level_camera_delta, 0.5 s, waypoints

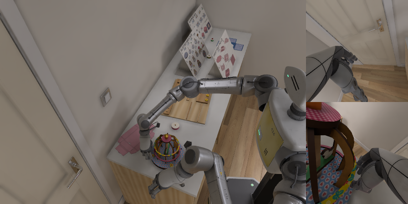R -104 1257 739, 15 99 -2, -13 0 -99, 27, tips 15 29 134, 26 73 136, 6 72 136, -11 43 71. L -7 895 377, 0 100 0, 98 0 22, 104, tips 9 10 133, 25 -112 135, 6 -113 135, -11 -113 131. Base. Camera 1310, -5 73 69, 100 7 0

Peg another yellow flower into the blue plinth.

R478488494500500500501t500500500i500500500m500500500r500500499 L500500499 B500500500
